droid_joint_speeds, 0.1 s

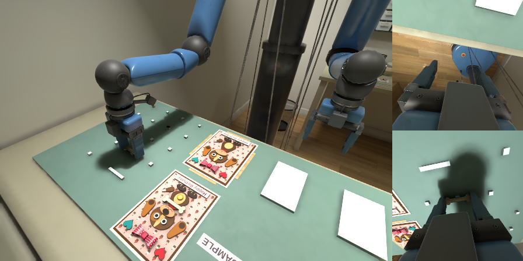R joints 9 22 75 0 -98 0, 566 -291 31, 0 0 -100, -15 -99 0, 60. L joints 0 -24 130 0 -106 -9, 283 216 54, 0 0 -100, -15 -99 0, 94. Torso joints 755. Base. Camera 866 81 423, -72 -37 -59, -47 89 1

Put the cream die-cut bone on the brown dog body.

[-0.13, -0.17, 0.47, 0.00, -0.30, 0.13, 0.41, 0.01, -0.01, 0.00, 0.00, 0.00, -0.01, 0.00, 0.000, 0.000, 0.000, 0.00]
